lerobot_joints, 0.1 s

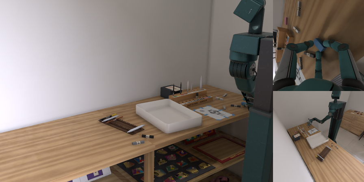R joints 80 36 60 87 -78 96, 384 -492 28, 74 -3 -67, -67 2 -74, 32, tips 0 -24 152, 21 12 153, -21 12 153. Torso joints 560. Base. Camera -879 1284 747, 79 -54 -30, -56 -83 0
{"j1.pos": 80.1, "j2.pos": 35.8, "j3.pos": 60.1, "j4.pos": 86.8, "j5.pos": -78.4, "j6.pos": 96.1, "grip.pos": 22, "thumb_x.pos": 0.0, "thumb_y.pos": -24.3, "thumb_z.pos": 152.3, "index_x.pos": 21.0, "index_y.pos": 12.1, "index_z.pos": 152.6, "middle_x.pos": -21.0, "middle_y.pos": 12.1, "middle_z.pos": 152.7, "t1.pos": 560.3, "forward.pos": 0.0, "left.pos": 0.0, "turn_left.pos": 0.0}

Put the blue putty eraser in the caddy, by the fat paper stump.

{"j1.pos": 80.1, "j2.pos": 35.8, "j3.pos": 59.5, "j4.pos": 86.9, "j5.pos": -78.4, "j6.pos": 95.7, "grip.pos": 14, "thumb_x.pos": 0.0, "thumb_y.pos": -19.4, "thumb_z.pos": 152.3, "index_x.pos": 16.0, "index_y.pos": 9.1, "index_z.pos": 152.6, "middle_x.pos": -16.0, "middle_y.pos": 9.1, "middle_z.pos": 152.7, "t1.pos": 560.3, "forward.pos": 0.0, "left.pos": 0.0, "turn_left.pos": 0.0}
